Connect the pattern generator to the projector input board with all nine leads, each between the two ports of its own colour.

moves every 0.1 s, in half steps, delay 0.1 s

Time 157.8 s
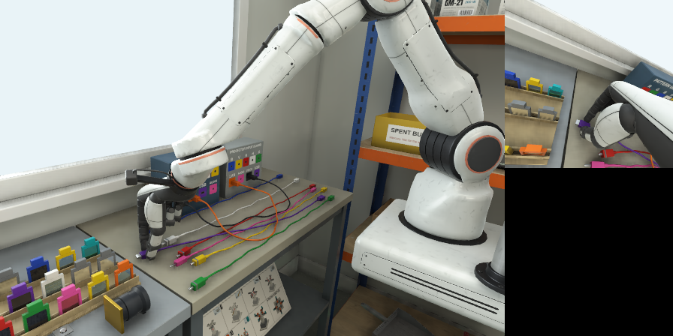C517 R447601414488599492446500584002t521551677i523583678m509564589r485561580l469560572e549464404

Rt500498500i501501500
Rt500498500i500501500r501500500l499500500
Rt500497500i500503500
Rt500496500i500504500
Rt500496500i500503500
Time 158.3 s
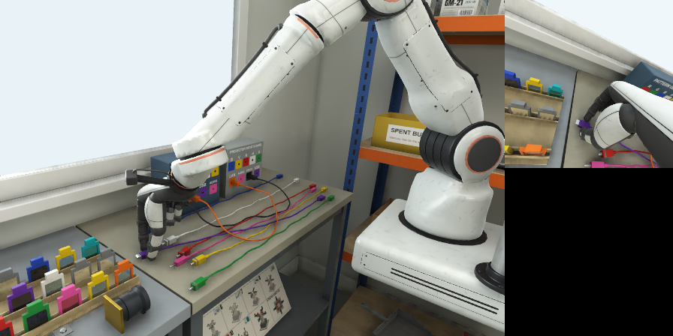C517 R447601414488599492446500584007t521547677i524587678m509564589r486561580l468560572e549464404

Rt500496500i500500499r499500500l501500500
hold
Ri500499500
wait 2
Rt501499500
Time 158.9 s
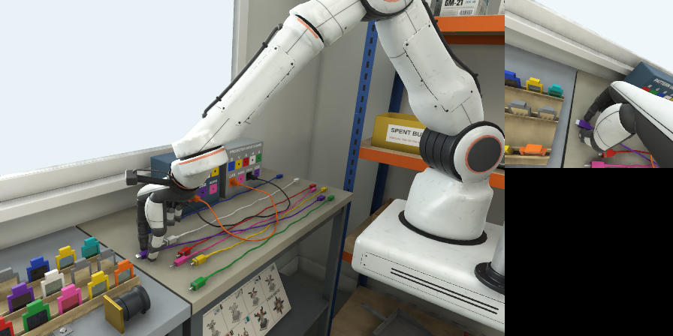C517 R447601414488599492446500584011t521544676i524587678m509564589r486561580l468560572e549464404

Rt501500500
R503492500
R503482500
R504468502500502500500i499500500m500499505r500498503l501498503
R507458502i498501500m500499508r500499505l501499505
R515450502500508500500m500496508r500496507l501499506
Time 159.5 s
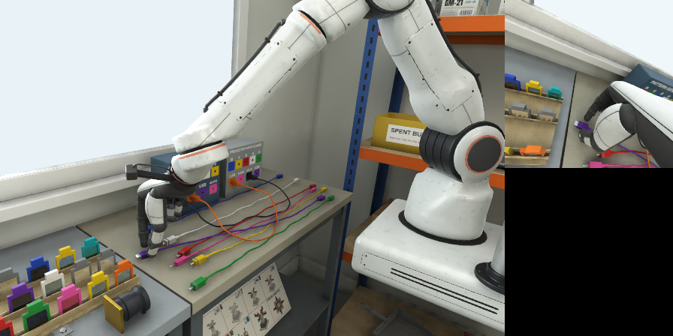C517 R447598414488599492446500584010t522544676i524587678m509564590r486560580l468559573e551462404

R525448504500516500500m500499508r500498508l501499503
R531450504500518500500i499500500m499502505r500499507l502497505
R532456503499520499500m499502505r500500506l501498504
R528466504500518497500m500500503r500500503l501498504
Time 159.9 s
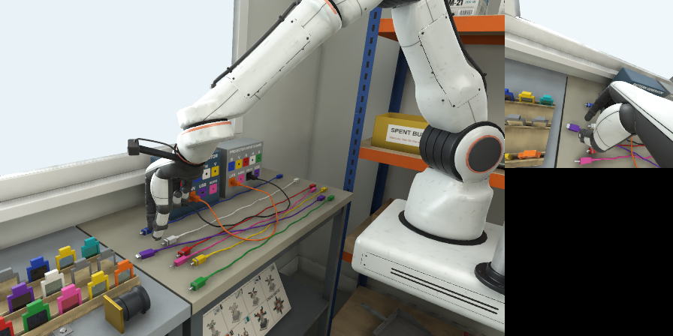C517 R451587415486599494454499589010t522544676i522589678m509562600r486557590l469557579e558457404

R520478504500512497500m500499504r500500502l500500503
R511486503
R506494500500502500500
hold
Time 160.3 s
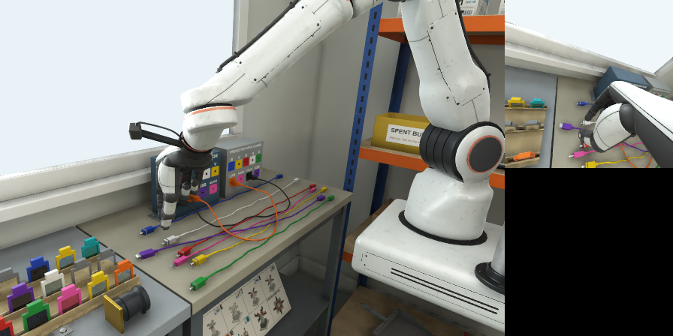C517 R456582416487599494463500593010t522544676i522589678m509562605r486557594l469555584e562455404

hold
R501498501
Rt499498501i499504501
Rt499484503i498520503
Rt499463503i499541502
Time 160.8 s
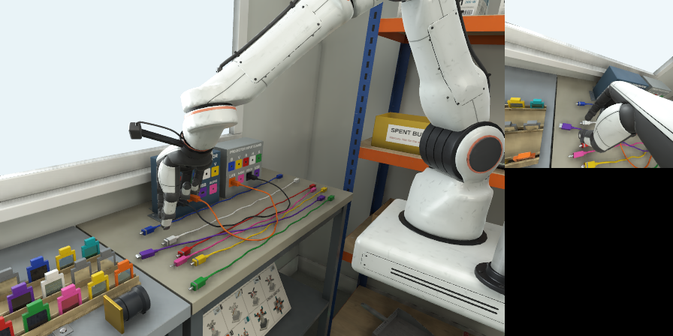C517 R456582416487599495464500593013t521543677i522591679m509562605r486557594l469556584e562455404

Rt501452500i500548498
Rt501456496i502539495
Ri501521495
hold
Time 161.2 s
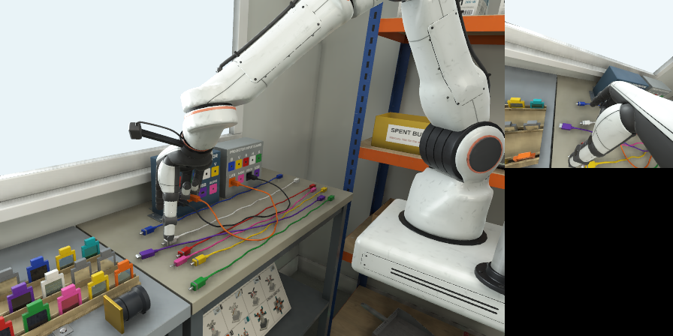C517 R456582416487599495464500593091t522491677i522644678m509562605r486557594l469556584e562455404

hold
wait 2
R511498509500506500500t500510501i500487502
R523498519500512500500t500516501i500482502
R539498530500520500500t500516501i500483501
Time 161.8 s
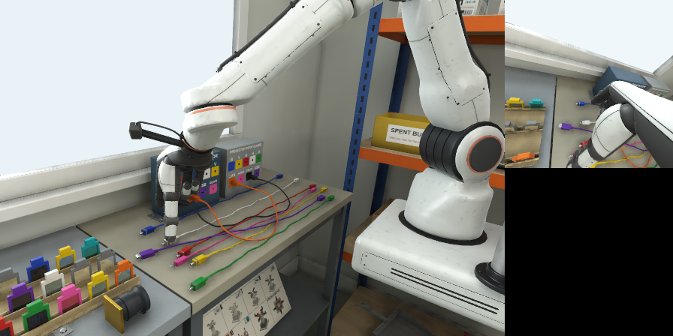C517 R457582417487599495466500594090t522490676i522641678m509562605r486557594l469556584e563455405

R551498540500526500500t500513500i500487500
R558500547500532500500t500513500i500487500
R565500552500536500500t500514500i500487500
R566500553501538499500t500513500i500487496
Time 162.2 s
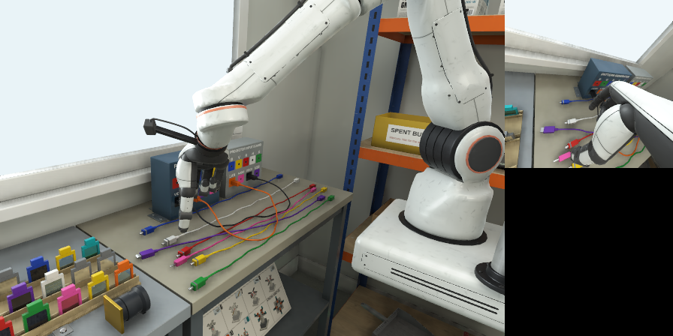C517 R466582425485599498484500599066t522506676i522624678m509562605r486557594l469556584e566453406

R565500552500538497500t500510498i500488488
R561500550499538499500t500509493i501488481
R558500547499538499500t500510485i502489483
R555500544500538497500t500508485i502489491
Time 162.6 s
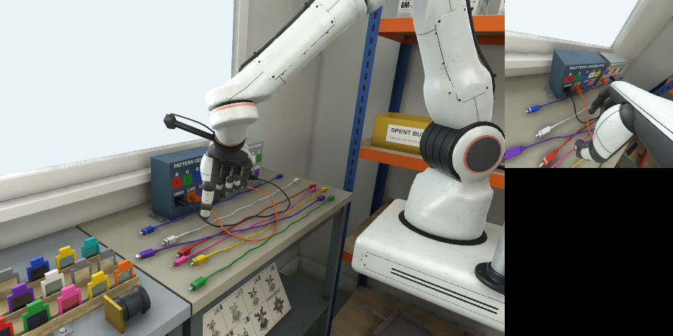C517 R480582436485599501513501599041t522521674i522605666m509562605r486557594l469556584e569451409

R554502543500540497500t500503492i502489498
R548502540500538497500t501506492i501489500
R547502538500538497500t502510494i500494500
R547500538499538499500t502511495i500494500
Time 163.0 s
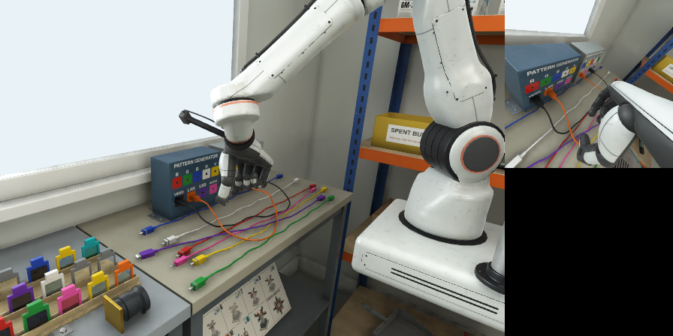C517 R491582446487599505541501591026t522530660i525592657m509562605r486557594l469556584e570451411

R547502538499538499500t501508498
R545502540499538499500t501506499
R544502538499538499500t500498500i500498499
R547500538499538499500t500501499i501495498m500500499r500500498l501500499
